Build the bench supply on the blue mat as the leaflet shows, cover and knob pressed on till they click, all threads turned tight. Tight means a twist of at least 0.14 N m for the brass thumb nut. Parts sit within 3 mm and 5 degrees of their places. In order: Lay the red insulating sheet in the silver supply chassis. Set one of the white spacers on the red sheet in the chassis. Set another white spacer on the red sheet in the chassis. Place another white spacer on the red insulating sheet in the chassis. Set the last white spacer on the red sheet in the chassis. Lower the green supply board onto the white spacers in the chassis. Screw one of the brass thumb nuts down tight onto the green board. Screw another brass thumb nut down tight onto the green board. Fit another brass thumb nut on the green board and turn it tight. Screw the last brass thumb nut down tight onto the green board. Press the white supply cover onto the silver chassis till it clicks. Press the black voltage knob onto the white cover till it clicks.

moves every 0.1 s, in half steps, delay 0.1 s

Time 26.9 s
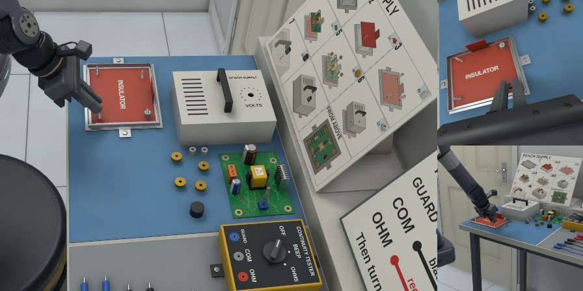C548 R467713456557582510516500401011e396591469

R506504500
R504508501
R502510501
R500510500
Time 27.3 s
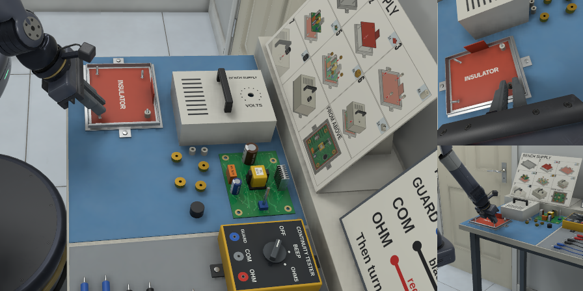C548 R468714457557582510516500401011e399591469

R499510497
R499510497
R498510499
R500510500
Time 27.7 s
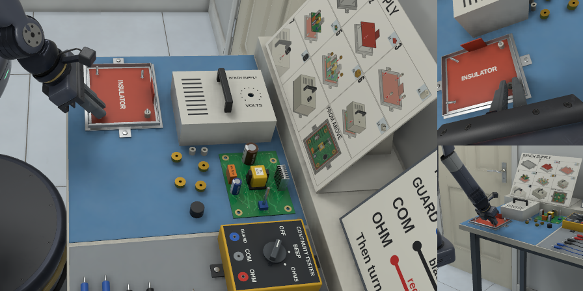C548 R468716456557582510516500401011e401592467

R500510500
R500508500
R498508499
R498508499
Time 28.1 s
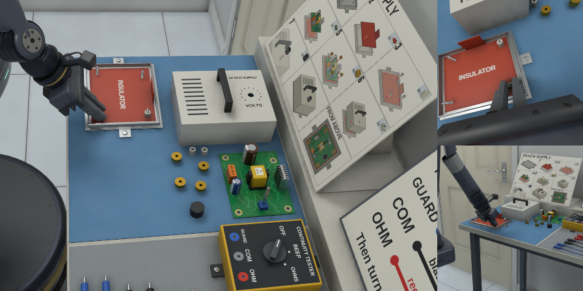C548 R468718457557582510516500401011e404593466

R500500500
hold
hold
hold
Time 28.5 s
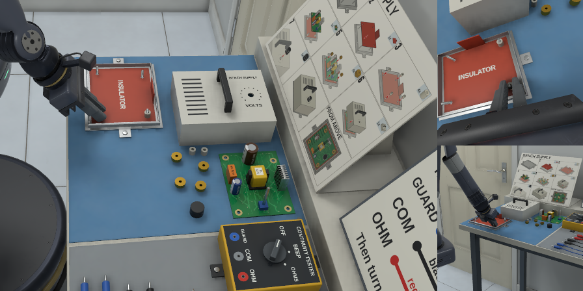C548 R468719457557582510516500401011e404593466

hold
hold
R498500499500500500510
R498500499500500500506
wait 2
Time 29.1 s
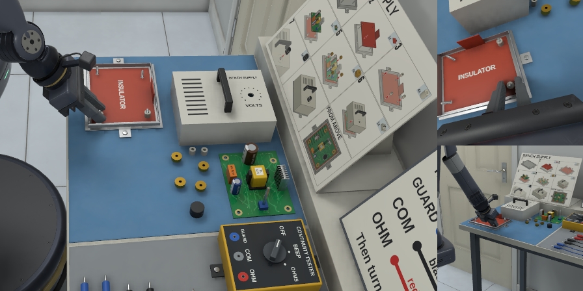C548 R468719457557582510516500401021e404593466

hold
hold
R502478501
R505458498
R521452491501498503500
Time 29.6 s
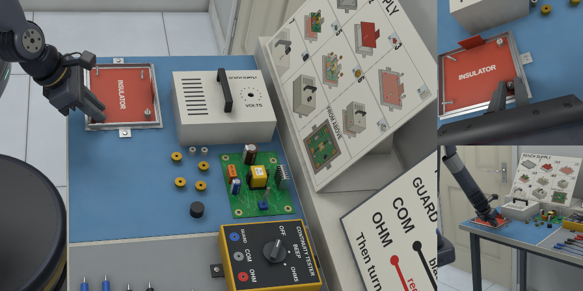C548 R468717457557582510516501401017e402592467

R539454482
R558450477503498503500
R571450471504496501500
R579464466504496501500
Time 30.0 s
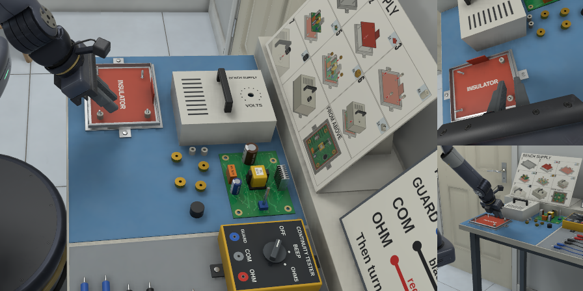C548 R477706453556582511517502402017e397591469

R586478464506498502500
R589490463506498502500
R591496463504496501500
R591498463
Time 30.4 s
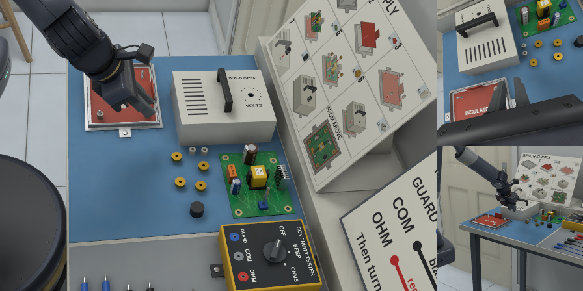C548 R495701446554583516520506402017e408594464

R589502463504498501503
R578520467504498501500
R564538473503498499500
R538550484
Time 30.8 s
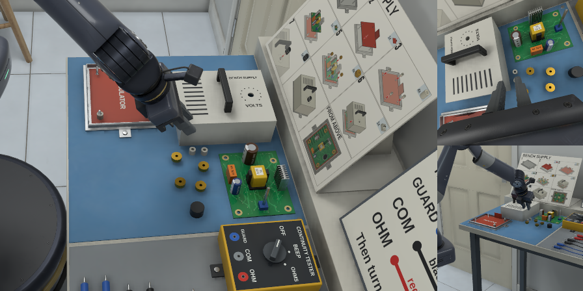C548 R514703438552583519522509403020e423603457

R513548494
R500530500
hold
R496500500500500500500
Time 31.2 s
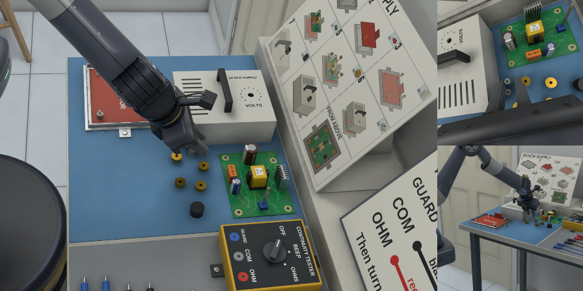C548 R520713436553583520522509403020e430609453

hold
hold
R501500503
R504502506
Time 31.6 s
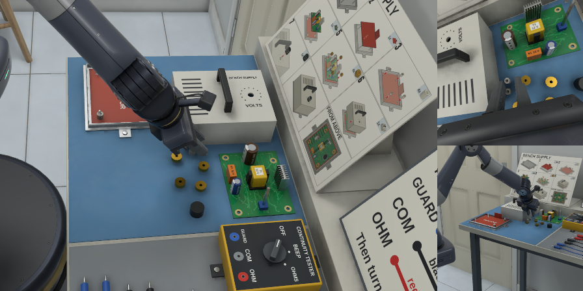C548 R519713436552583520522509403020e430609453

R505504508
R505506508502500501500
R505506508
R505504508503498499500
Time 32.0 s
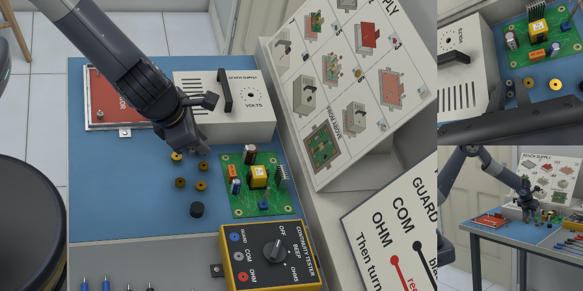C548 R521714438552583520522510403020e432609453

R504502506
R504504506
R504506506
R503508503
